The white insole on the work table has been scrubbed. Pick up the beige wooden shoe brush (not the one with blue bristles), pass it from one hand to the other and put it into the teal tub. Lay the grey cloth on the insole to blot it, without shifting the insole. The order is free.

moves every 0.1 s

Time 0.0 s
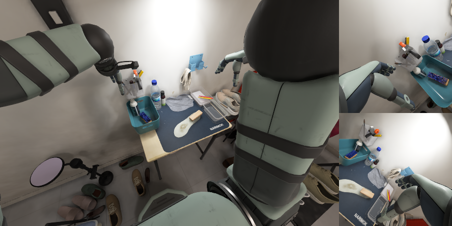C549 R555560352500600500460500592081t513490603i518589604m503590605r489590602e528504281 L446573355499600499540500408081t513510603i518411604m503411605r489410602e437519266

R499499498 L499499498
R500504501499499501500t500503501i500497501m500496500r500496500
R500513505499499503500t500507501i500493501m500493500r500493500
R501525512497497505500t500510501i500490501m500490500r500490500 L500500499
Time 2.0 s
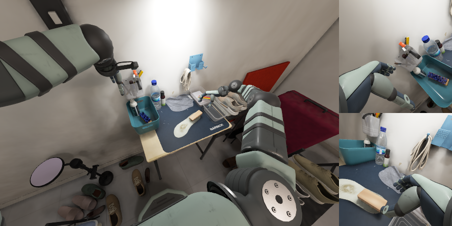C549 R556630386459585467437500578058t513504604i518574605m503575605r490575602e581569323 L445574354499600499540500408081t513510603i518411604m503411605r489410602e437519265

L499499498
hold
hold
hold
R496506495t500502500i500498500m500498500r500498500
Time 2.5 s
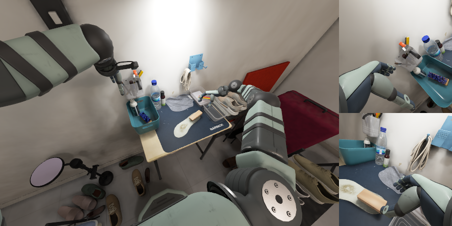C549 R556630386459585467437500578058t513504604i518574605m503575605r490575602e581569323 L445573354499600499540499408081t513510603i518411604m503411605r489410602e437519265

R494515493
R491524492501500499500r500498500
R490529491
R490530490501500499500
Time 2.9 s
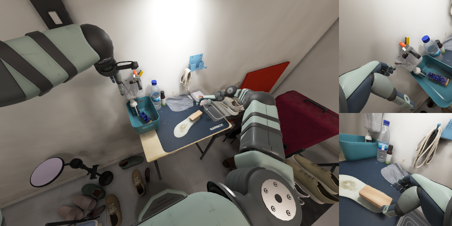C549 R553639384460585467437500578054t513506604i518572605m503573605r490574602e578570324 L445573354499600499540499408081t513510603i518411604m503411605r489410602e437519266

R491527491501500499500
R493521492
R495514494
R497507496
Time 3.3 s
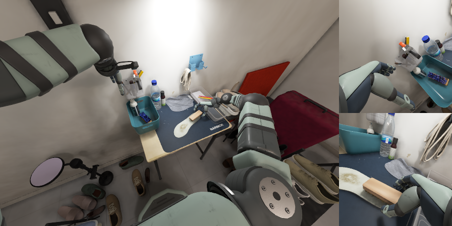C549 R550649381460586468437500578054t513506604i518572605m503573605r490573602e576573325 L445573354499600499540499408081t513510603i518411604m503411605r489410602e437519265

hold
hold
hold
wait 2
R499497497
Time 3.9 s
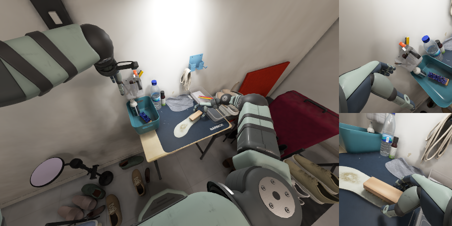C549 R550650381460586468437500578054t513506604i518572605m503573605r490573602e576573325 L445573354499600499540499408081t513510603i518411604m503411605r489410602e437519265

R498496497
hold
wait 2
Rt500503500i500497500m500498500r500498500 Lt500498501i500502501m500502500r500503500
Rt500507500i500493500m500494500r500494500 Lt500495501i500506501m500506500r500506500
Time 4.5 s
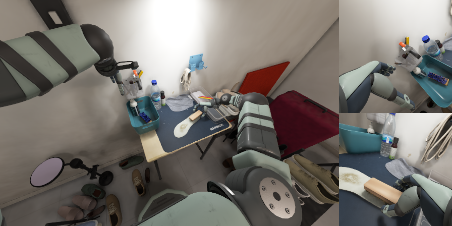C549 R550649381460586468437500578052t513507604i518571605m503572605r490573602e575572326 L445573354499600499540499408081t513509604i518412605m503411605r489411602e437519265

Rt500510500i500490500m500491500r500491500 Lt500491501i500509501m500509500r500509500
Rt500512500i500489500m500489500r500489500 Lt500489500i500510500m500511500r500510500
Rt500511500i500489500m500488500r500489500 Lt500495500i500504500m500506500r500505500
Rt500510500m500489500r500489500 Lt500496500i500504500m500505500r500505500
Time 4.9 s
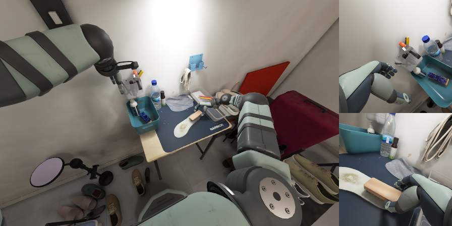C549 R550649381460586468437500578032t513516605i518561606m503561606r490560602e575572326 L445573354499600499540499408065t513499604i518422605m503422605r490421602e437519266

Rt499500500i500499500m500499500r500495500 Lt500497500m500501500r500504500
Rt501518495i500491497m500497498r500497500 Lt500484500i500509500m500504500
Rt503534487i499482494m500493496r500495499 Lt500498500i500501500m500502500r500501500
Rt505541480i499477491m500489495r500494498
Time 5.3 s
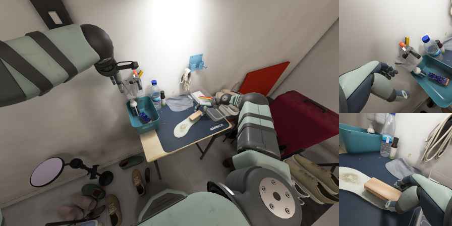C549 R550649381460586468437500578029t513518604i517560605m503560605r489557603e575572326 L445573354499600499540499408053t513492605i518427606m503425605r490424602e437519265

R499496498t504539482r500493498 Li500498500m500501500r500501500
R499488498t504540481i500474491m501486495r501493498 Lt500503500r500501500
R497478497 L500500498
R492468495501501499500t502539481 L503504497501501499500
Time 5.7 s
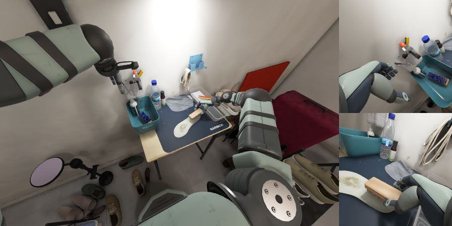C549 R549643380460586468437500578028t515518604i520560605m503559605r490556602e575568326 L446574354499600499540500408058t513496605i518425605m504425605r490425602e437519265

R485462491501502499500m501487496 L507508496502501497500
R473462486501503499500 L510513494502502495500
R464469482501504498500 L514517493502503494500
R459475479501506498500 L518522492503504493500
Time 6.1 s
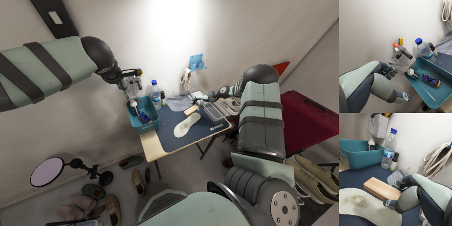C549 R537629375461588472442500581028t515518605i520559605m504559605r490556602e564546325 L452580352507600502536499407058t513496605i518425605m504425605r490425602e432520265

R457480478501506498500e457462490 L521525492504504492500
R456481477501506498500 L523526492504504492500
R455481477501506497500 L523527492503504492500
R456482477501506497500 L522526492504504492500
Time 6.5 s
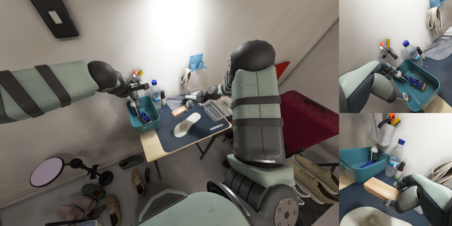C549 R519621366462590478450500586028t515518605i520559605m504559605r490556602e546529318 L462592350518598506531500405058t513496605i518425605m504425605r490425602e426523266

R457482477501505498500 L521524492504504492500
R458482478501505498500 L519522493503504493500
R460483480501505498500 L516520494502503494500
R465486483500505499500 L513516495502503495500
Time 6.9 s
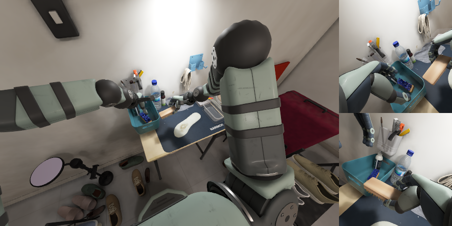C549 R502614358463591482457500590028t515518605i520559605m504559605r490556602e531519307 L470601347528595509526501403058t513496605i518425605m504425605r490425602e422528269

R472489486500504499500 L511513495502502496500
R480492489501503499500 L508509496502501497500
R487494493 L506507497501501498500
R494496496
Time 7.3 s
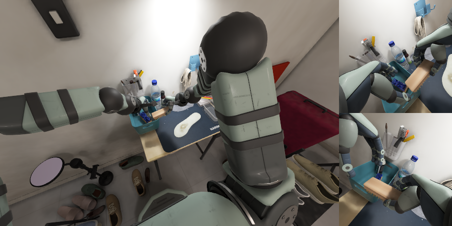C549 R494611355463591484460500592028t515518605i520559605m504559605r490556602e523516299 L474605346533594510524502403058t513496605i518425605m504425605r490425602e421531271

hold
hold
hold
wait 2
R501500499t502541480r500494498 L500499498
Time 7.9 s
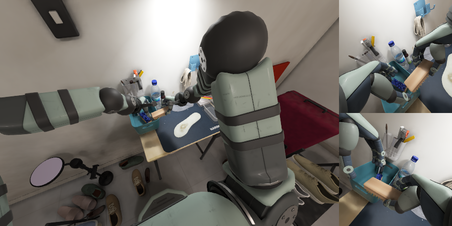C549 R494611355463591484460500592028t515518605i520559605m504559605r490556602e522515299 L474605346533594510524502403058t513496605i518425605m504425605r490425602e421531271

hold
R500500499 L500499498
hold
hold
R500499499 L505505500500501499500m500501500r500501500
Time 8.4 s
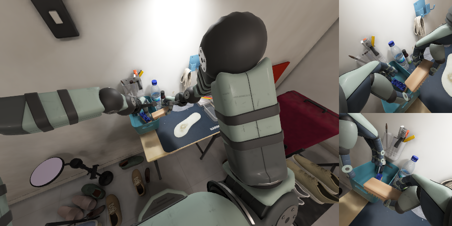C549 R494612355463591484460500592028t514518605i520559605m504559605r490556602e522515299 L474605346533594510524502403058t513496605i518425605m504425605r490425602e421531270

L510511500500501498500t500499500r500502500
L514516501500501498500t500489500i500505500m500503500
L515518503500501498500t500499500i500501500m500501500
L513516502t500494500i500503500m500502500e505515512
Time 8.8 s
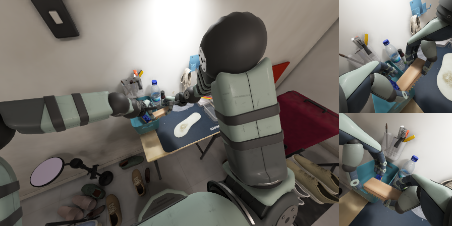C549 R494612355463591484460500592028t514518605i520559605m504559605r490556602e522515299 L479611347535593509522501403050t513491605i518428606m504427605r490427602e424535274

L509512501t500503500i500499500m499500500
L504506500m499500500
Lm500499500
hold
hold
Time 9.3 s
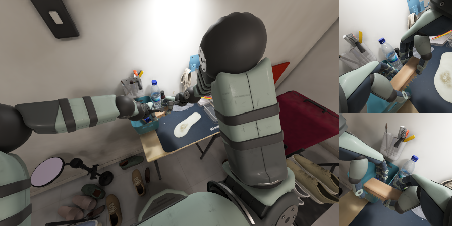C549 R494612355463591484460500592028t514518605i520559605m504559605r490556602e522516299 L481615348536593509522501402054t513493605i518427606m503427605r490427602e425538277

Lt500498500i500503500m500504500r500503500
Lt500494500i500506500m500508500r500507500
Lt500491500i500510500m500511500r500510500
Ri497474490 Lt500490500i500511500m500511500r500511500
Lt500489500i500512500m500511500r500512500
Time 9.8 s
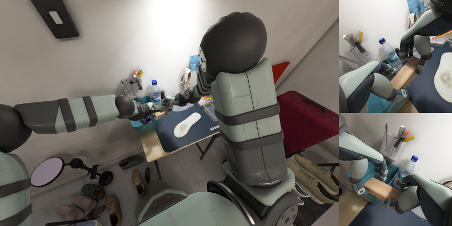C549 R494612355463591484460500592028t513518605i522559605m504558605r490557602e522516299 L481614348536593509522501402037t513486605i518436606m503437605r490436602e425538277

Lt500490500i500499500m500505500r500505500
Rt504541480i490474489m500490496r501493498 Lt500501500m500505500r500505500
Rt505541481m500491496 Lt500490498i500507498m500502499r500505500
Rt505540482i491475489 Lt501475492i500519496m500508497
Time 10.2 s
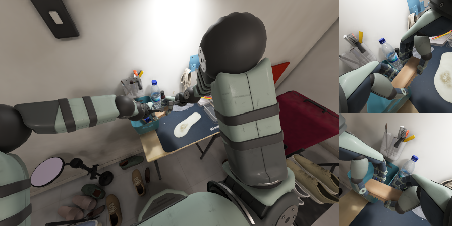C549 R494612355463591484460500592028t512518604i518558605m503557605r490558602e522516299 L481614348536593509522501402033t513485605i518437606m503441606r490444602e425538277

Rt506540481i498477491 Lt504461483i499527491m501513494r500506498
Rt506542480i501478492m501490496 Lt504458480i499526491m501514494r501508497
Li499527490m501515494
Lr501507498
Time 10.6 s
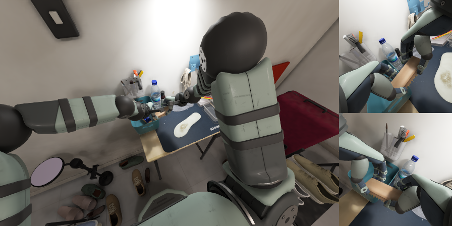C549 R494612355463591483460500591028t513518604i517559605m504557605r491557602e522516299 L481615348536593509522501402029t514482605i517440605m504442605r490445602e425538277

Ri500476491
hold
Rt502523493i499487496m500495498r500497499
Rt499500500i499500500m499500500r499500500
Ri499501500m500501500r500501500
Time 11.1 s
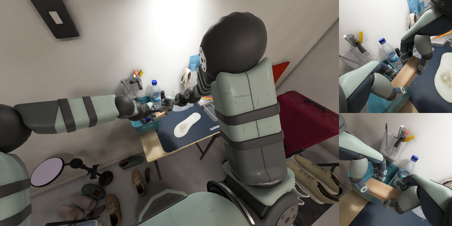C549 R494612355463591483460500592029t513517605i519559605m504558605r491558602e522516299 L481614348536593509522501402029t514483605i517440605m504442605r490445602e424538277

Rt500499500i499501500
Ri499501500m501501500r500501500
Ri499501500m500501500r500502500
Rt500497500i499505500m500505500r500505500
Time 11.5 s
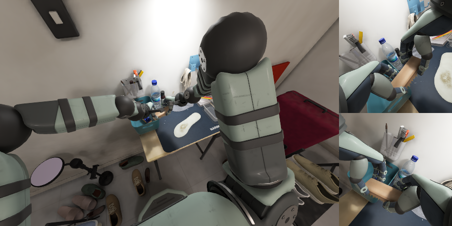C549 R494612355463591484460500592033t513514605i518561605m504560606r491559602e522516299 L481614348536593509522501402029t514483605i517440605m504442605r490445602e425538277

Rt500494499i500508500m500509499r500508500
Rt500491499i500511500m500513499r499511500
Rt500495500i500507500m500508500r499508500
Ri500503500m500503500
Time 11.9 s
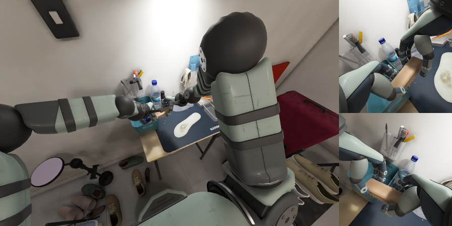C549 R494612355463591484460500592051t513507604i518571605m504571605r490570602e522516299 L481615348536593509522501402029t514483605i517440605m504442605r490445602e425538277

Rt500501501
R504497500i500499500
R512494504
R522491510 L496499501t502459480
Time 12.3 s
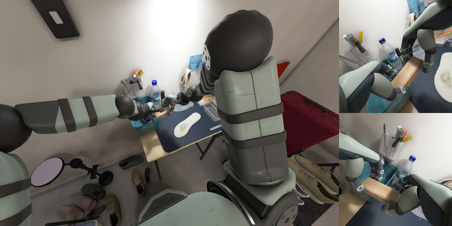C549 R497610356463591484460500592050t513508605i518570605m504570605r490571602e524515300 L481615348536593509522501402029t514483605i517440605m504442605r490445602e425538277

R531490516501500498500 L489498506500499502500
R534498523502500496500e514507513 L479498512499498504500
R530511530503500493500 L471497517498497505500
R524524535504500491500 L464497520498497505500
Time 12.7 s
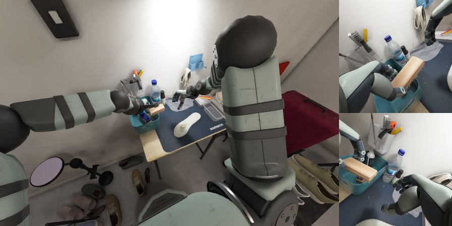C549 R510612368470594487460500592049t513508605i518570605m504570605r490571602e530517305 L471613354530595508525501403029t514483604i517440605m504442605r490445602e424538277

R519529537504500490500 L462497522498496505500
R518531536505501490500 L463500521498496506500
R518531536505501490500 L466504520498496506500
R518531535505500490500 L473514515499497505500
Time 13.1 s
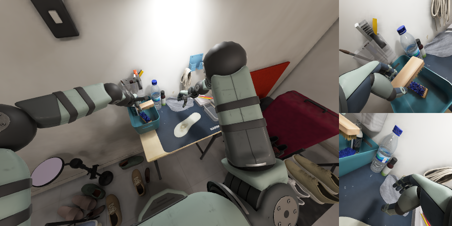C549 R519626384484598493460500592049t513508605i518570605m504570605r490571602e530529316 L456615363522597507531500405029t514483604i517440605m504442605r490445602e425539277

R517530535505500490500 L484529508
R515528531505500490500 L493538502500499501500t501459481
R512523526504500492500 L497537500
R510517520503500494500 L499530499
